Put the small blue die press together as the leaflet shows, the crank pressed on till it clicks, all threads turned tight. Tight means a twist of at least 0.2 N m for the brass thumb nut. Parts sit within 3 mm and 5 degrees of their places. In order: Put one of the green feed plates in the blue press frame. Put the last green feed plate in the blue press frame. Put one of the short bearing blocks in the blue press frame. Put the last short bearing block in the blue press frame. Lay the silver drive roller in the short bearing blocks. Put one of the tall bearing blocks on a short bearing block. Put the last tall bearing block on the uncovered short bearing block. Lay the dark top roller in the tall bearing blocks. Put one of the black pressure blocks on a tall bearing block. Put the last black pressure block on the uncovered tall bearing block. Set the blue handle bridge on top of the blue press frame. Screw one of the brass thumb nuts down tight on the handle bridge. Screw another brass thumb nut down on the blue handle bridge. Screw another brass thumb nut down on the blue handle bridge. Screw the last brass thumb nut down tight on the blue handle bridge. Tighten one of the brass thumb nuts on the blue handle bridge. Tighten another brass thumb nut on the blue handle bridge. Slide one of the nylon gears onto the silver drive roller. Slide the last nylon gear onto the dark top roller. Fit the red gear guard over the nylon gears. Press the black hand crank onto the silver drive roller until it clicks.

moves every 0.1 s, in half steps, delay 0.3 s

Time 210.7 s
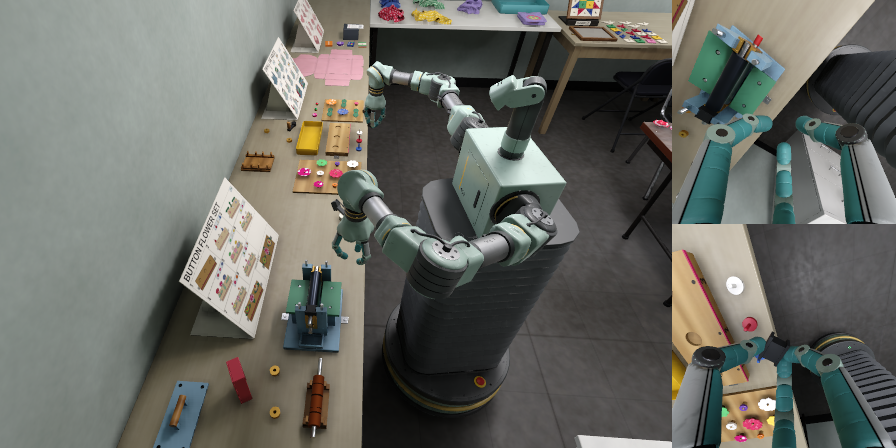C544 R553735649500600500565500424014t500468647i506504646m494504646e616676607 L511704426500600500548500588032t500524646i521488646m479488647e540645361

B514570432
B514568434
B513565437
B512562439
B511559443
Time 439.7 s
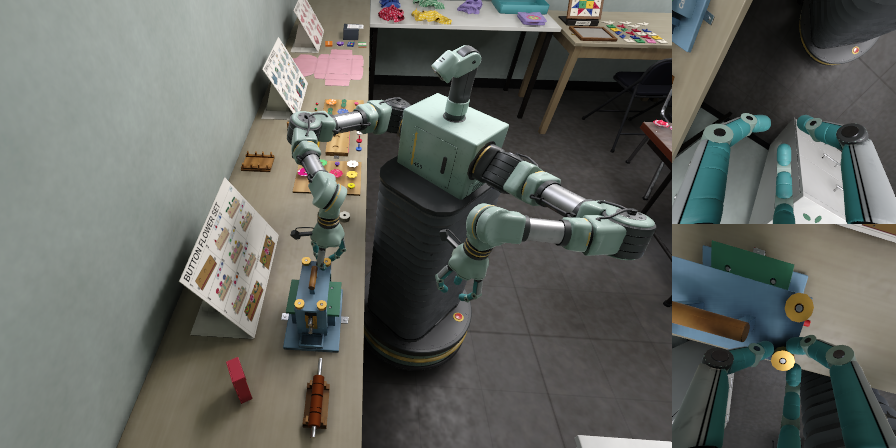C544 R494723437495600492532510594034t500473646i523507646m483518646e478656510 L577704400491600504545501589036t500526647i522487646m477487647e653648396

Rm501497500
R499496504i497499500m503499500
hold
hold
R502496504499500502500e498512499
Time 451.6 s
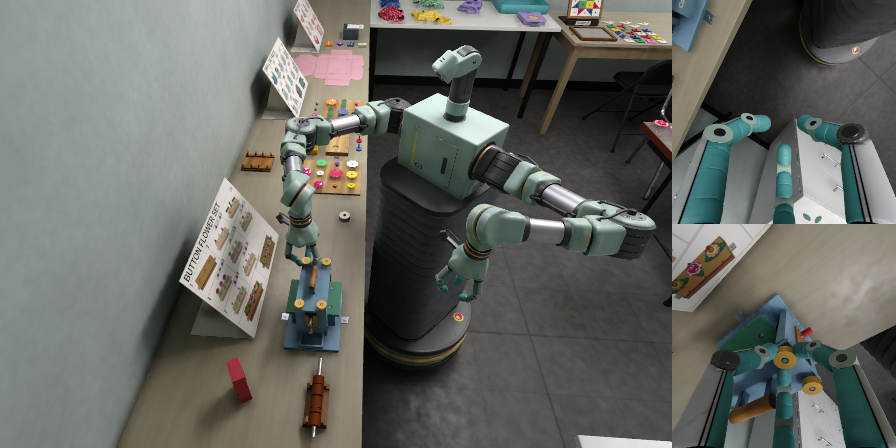C544 R479723438504600492595499533020t500484646i517510646m484509646e474663514 L577705400491600504545501589036t500526647i522487646m477487647e653648396

R502496504504574493500
R502498504504576493500
R500498506502556494500i480495491m513488492
R502498507i479497491m510486492
Ri478499491m509485492
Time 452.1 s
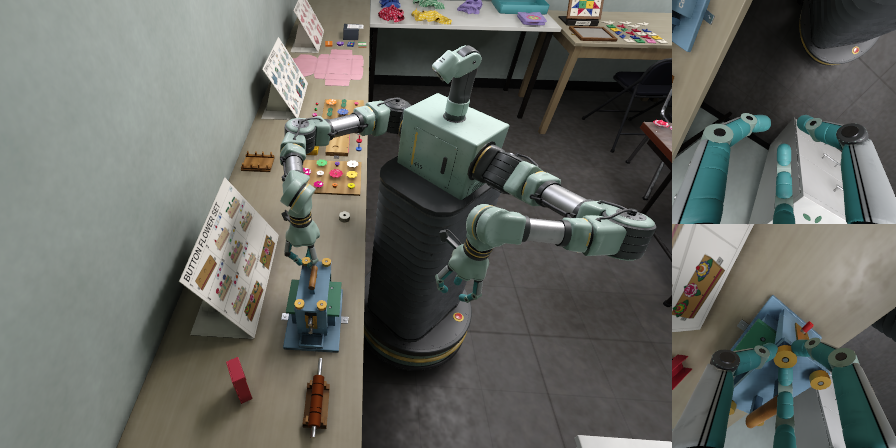C544 R479723438504600491600496500020t500483646i519506646m487512646e474664514 L577705400491600504545500589036t500526647i522487646m477487647e653648396

Ri477499490m509484492
hold
Ri478500491m510482491
Ri479501492
R502496501500508500500
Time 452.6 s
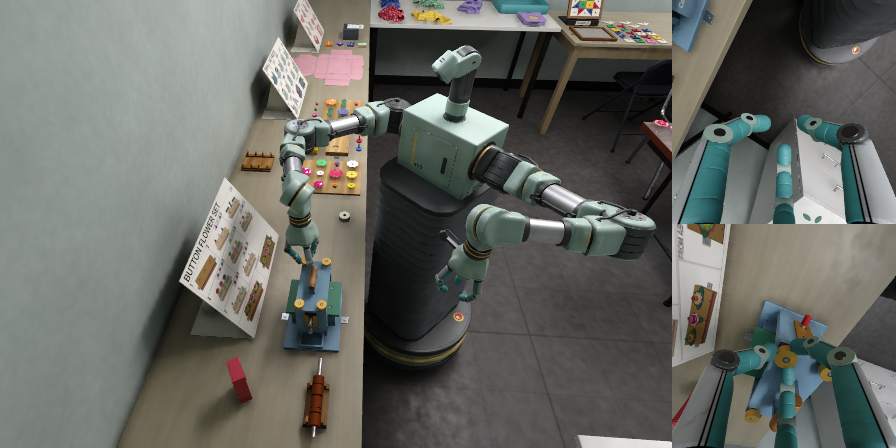C544 R478723438504600491598494481020t500483646i518505646m487513646e474665514 L577704400491600504545501589036t500526647i522487646m477487647e653648396

R502496501503544497500t501513494i480502492m512481490
R502496501502576494500e502522491
R502496501502570494500t501513494i479503491m511481490
R502496501501540496500
Rt501512494i478506491m510479490
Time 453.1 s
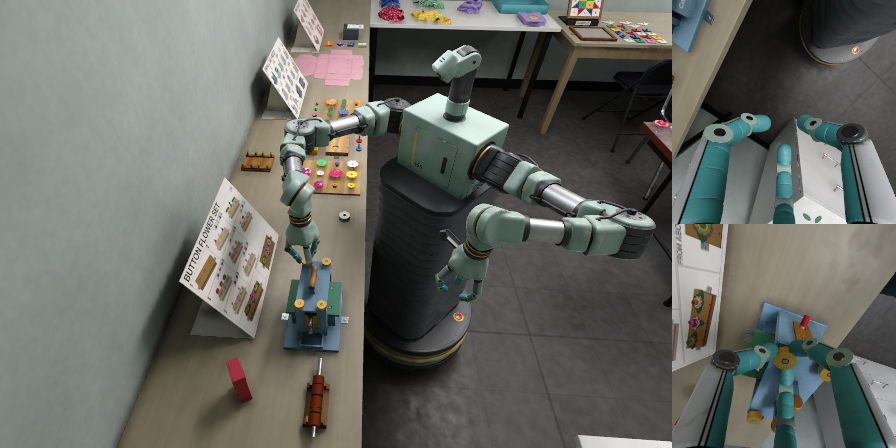C544 R479723438504600492595494468019t500484646i517505646m485512646e474666514 L577704400491600504545501589036t500526647i522487646m477487647e653648396

hold
hold
R503496500501544496500
R503496500502580494500
R501496498502576494500
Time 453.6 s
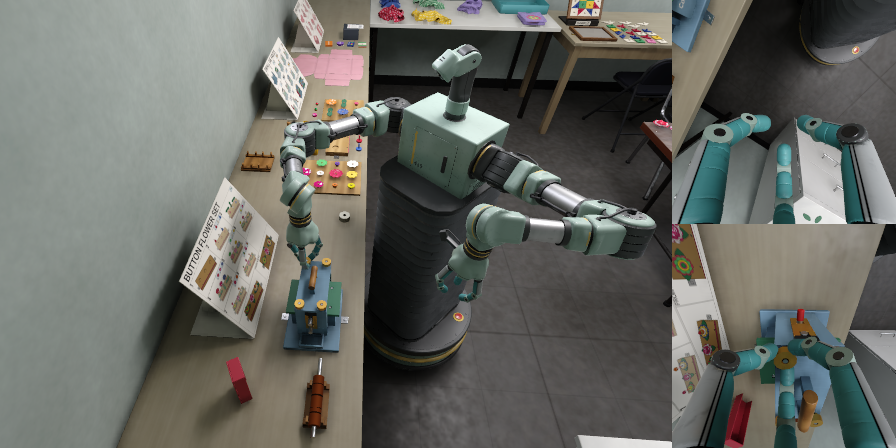C544 R479723438504600492584492447019t500484646i517504645m486513646e474668514 L577704400491600504545501589036t500526647i522487646m477487647e653648396

hold
R500496500498516499500
hold
hold
hold
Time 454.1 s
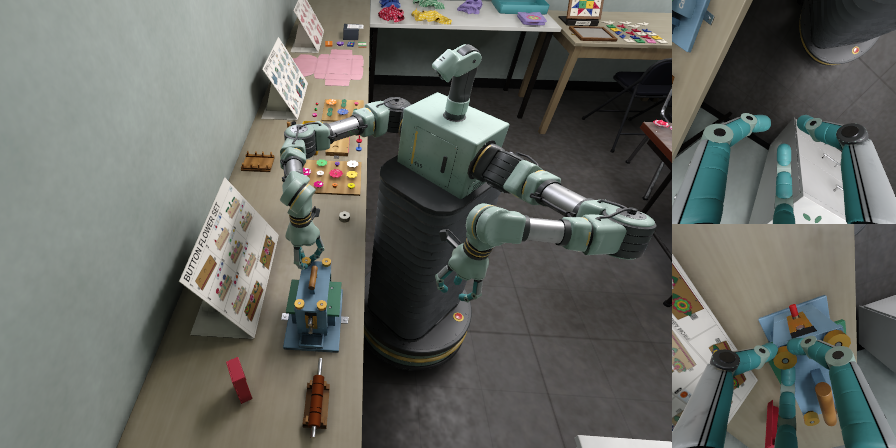C544 R479723438504600492559491420020t500483646i518502645m487514646e474669514 L577704400491600504545501589036t500526647i522487646m477487647e653648396

R501496498501546496500
R501496498504582493500
R503496500502576494500t501513494i477508492
R503496497500542497500t501511495
Rt501512494m514484490
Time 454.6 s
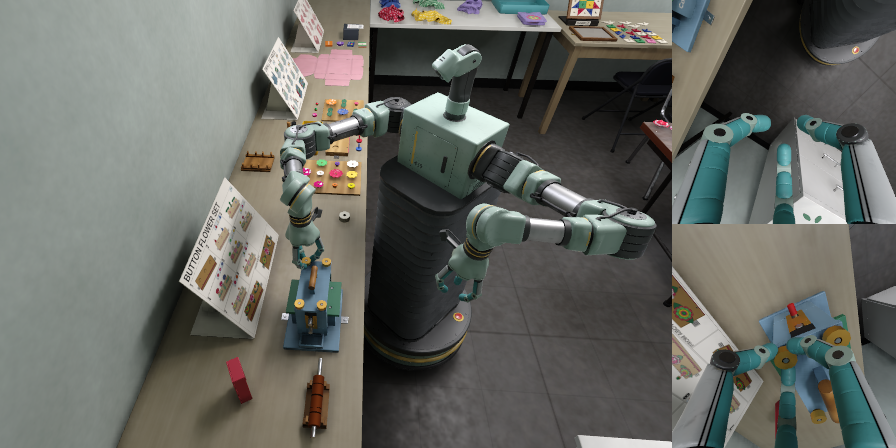C544 R478723439504600492540491409019t500485645i519501645m483507646e474670514 L577704400491600504545501589036t500526647i522487646m477487647e653648396

hold
hold
Rt501507497i490500496m508492495
Rt500500501i499500500m501500500
Rt500498500i501501500m499501500
R500496500t500498500i502503500m497501500
